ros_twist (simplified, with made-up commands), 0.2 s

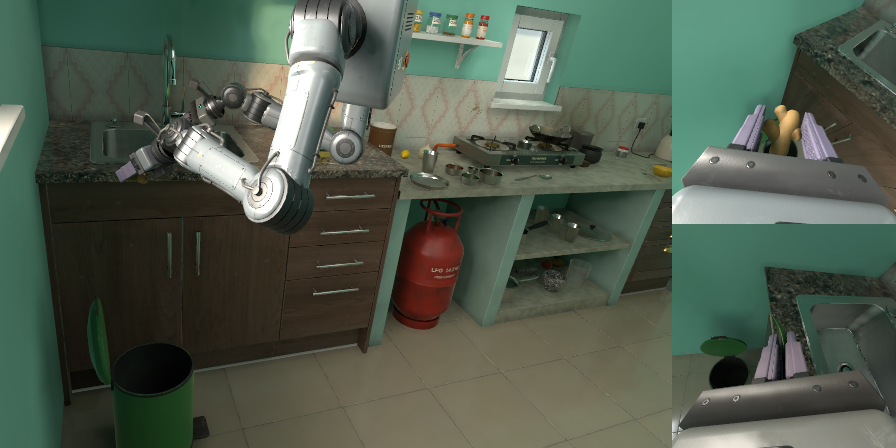R 553 -120 1050, 77 26 -58, 52 -78 35, 11. L 482 196 1027, 77 -19 -60, -23 -97 2, 51. Base. Camera -210 1213 1481, 16 -90 -41, -96 -23 13

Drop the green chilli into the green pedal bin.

right_twist: {linear: {x: 0.000, y: 0.000, z: 0.000}, angular: {x: 0.00, y: 0.00, z: 0.00}}
right_gripper: {position: 0.009}
left_twist: {linear: {x: 0.000, y: 0.000, z: 0.000}, angular: {x: 0.00, y: 0.00, z: 0.00}}
left_gripper: {position: 0.048}
cmd_vel: {linear: {x: 0.043, y: 0.144}, angular: {z: 0.11}}
